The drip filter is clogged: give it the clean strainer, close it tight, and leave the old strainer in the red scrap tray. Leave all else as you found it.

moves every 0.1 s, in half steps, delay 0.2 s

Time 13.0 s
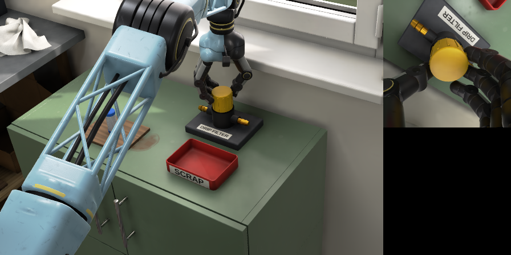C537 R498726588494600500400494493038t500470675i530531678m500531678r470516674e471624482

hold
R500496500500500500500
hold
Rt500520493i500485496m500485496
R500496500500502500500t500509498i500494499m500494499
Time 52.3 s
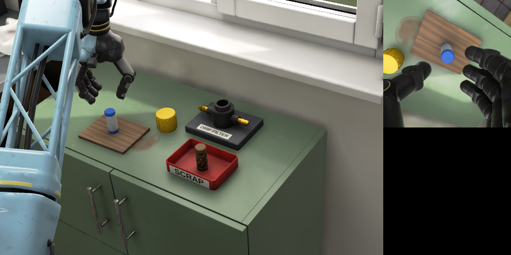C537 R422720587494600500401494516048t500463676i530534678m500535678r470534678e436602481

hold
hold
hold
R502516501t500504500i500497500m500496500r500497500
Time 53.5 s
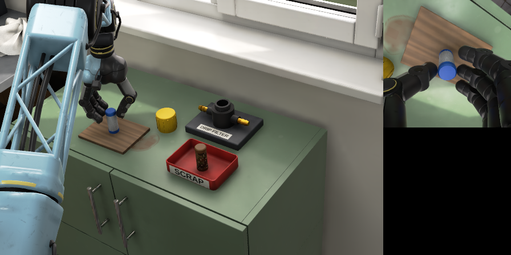C537 R422735587494600501401494516027t500474676i530524678m500524678r470526678e437610486

Rt500506499i500498500m500494499r500497500
Ri500498500m500493498
Rt500506499i500498500m500492498r500498500
Rt500507498i500497500m500491498r500498500
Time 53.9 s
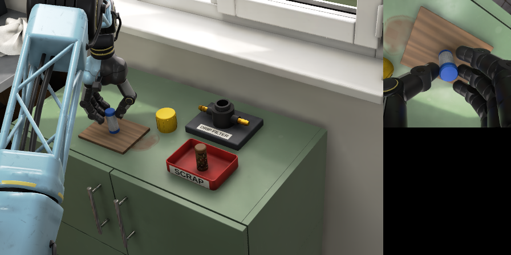C537 R423735587494600501401494516025t500477675i530520677m500525678r470521677e437611486

Rr500498500
Rt500507498m500490498
Ri500498499m500489497r500498499
R500498500t500507498
R500480500
R502458501
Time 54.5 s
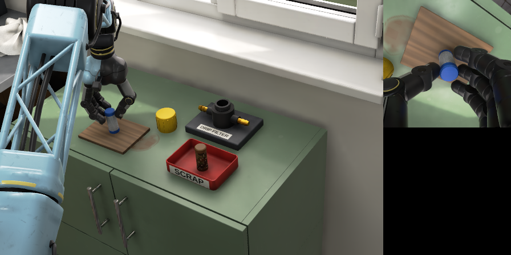C537 R422735587494600501401494516024t500478675i530516677m500525679r470518677e437610486

R504428500
R513412499
R540408497
R572416498e527466477
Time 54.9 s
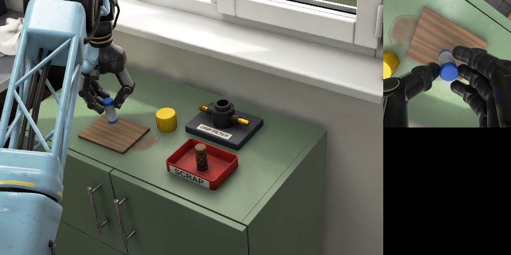C537 R423725588494600501401494516024t500478675i530516676m500525679r470517676e437606484

R602446495
R618476493
R624494493
R626498494
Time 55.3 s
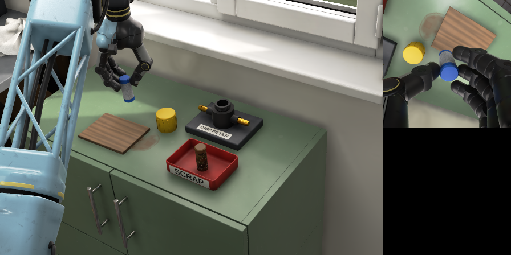C537 R440710587494600501401494516024t500478675i530516676m500525679r470517676e443598478

R624500493
R623502495
R624502493
R622500494
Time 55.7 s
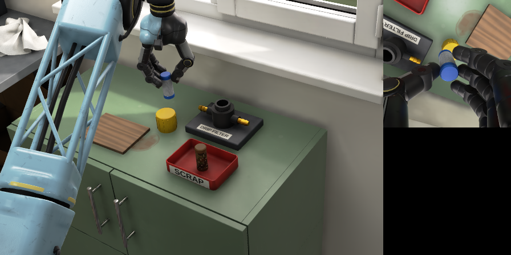C537 R467710586494600501401494516024t500478675i530516676m500525679r470517676e456601477

R609502493
R590504496
R562514497
R538522498
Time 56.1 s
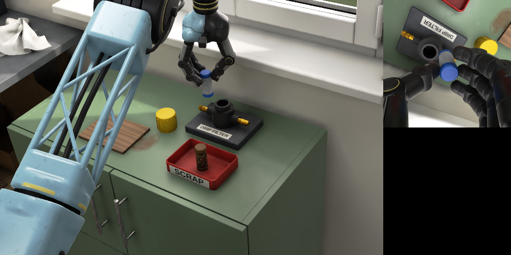C537 R491710585494600501401494516024t500478675i530516676m500525679r470517676e467608476

R516518498
hold
hold
hold
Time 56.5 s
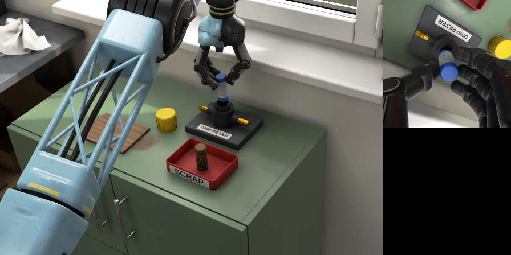C537 R498713584494600501401494516024t500478675i530516676m500525679r470517676e472613477

R502506501500500504500
R503512499501500509500m500488496
R503518499
R498522499501500503500
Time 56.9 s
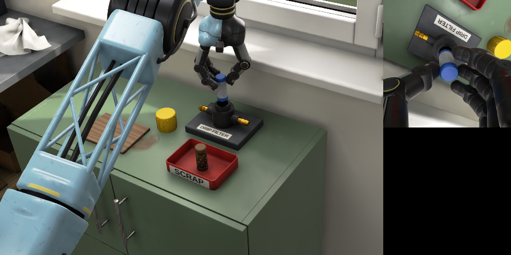C537 R498714584492600501402492516024t500478675i530516676m500525679r470517676e472613477

R498526499
R501534498
R503540499
R500542500
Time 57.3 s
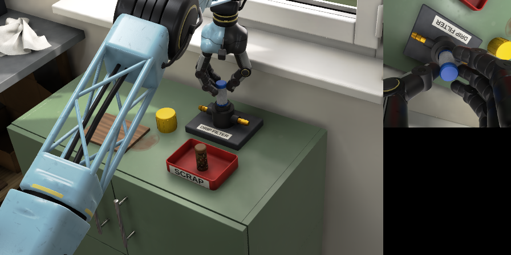C537 R498720584490599502402490516024t500478675i530516676m500525679r470517676e474617477

R500534500
R500524500
hold
hold
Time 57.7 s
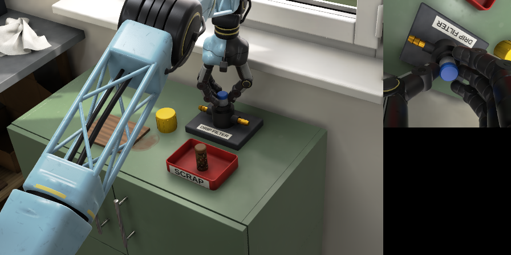C537 R499727584490599501402490516024t500478675i530516676m500525679r470517676e475620478

R500500500
hold
Rt500505498m500491497
Rt500502499m500497499
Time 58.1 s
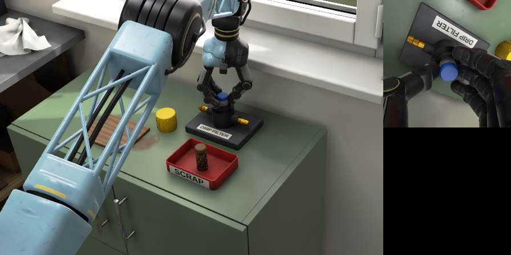C537 R498728584490599502402490516024t500478675i530516676m500525679r470517676e475620478

Rt500499500m500501500
R500498500i500501500r500501500
Rt500499500i500502500r500502500
Rt500499500m500501500
R501496498t500497500i500504500m500503500r500504500
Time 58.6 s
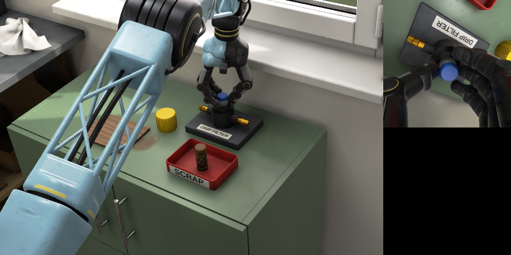C537 R498728584490599502402490516027t500476675i530517676m500527679r470518676e475620478

R501478498t500492500i500509501m500507500r500508501
R496456500500502500500t500490500i500513501m500508499r500512501
R479434504500518500500t500488500i500515501m500509499r500514501
R453428509499536497500t500488500i500514501m500510499r500514501
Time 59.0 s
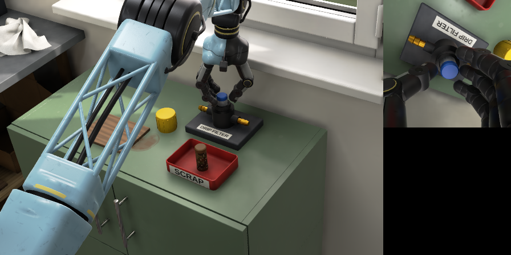C537 R498725584490599502402490516036t500472676i530523677m500531679r470524677e475619478

R416450515499548497500t500488500i500513501m500510500r500513501
R385482522497554497500t500488500i500513500m500511500r500512500
R375508524497554497500t500491500i500509500m500507500r500509500
R381522522499554497500m500503500
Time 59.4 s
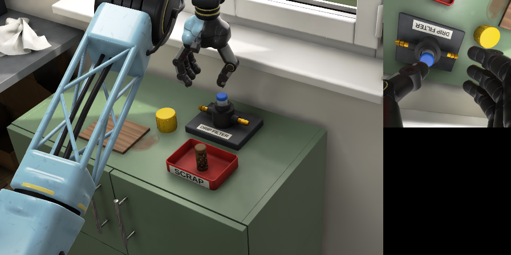C537 R482713587492600504412491547065t500456676i530542678m500544678r470542678e463607478

R410546514499556497500
R442566510499554497500e443520528
R472568506498542499500e462526523
R489550500498526499500
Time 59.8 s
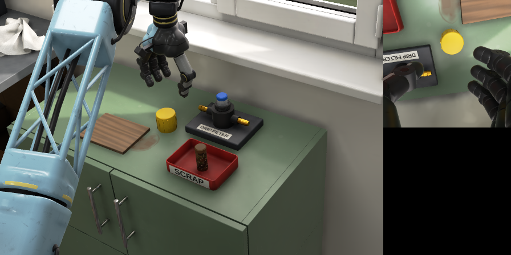C537 R463720591496600505435493575073t500451676i530547678m500547678r470547678e451606481

R500522500500512500500
hold
R500500500
hold
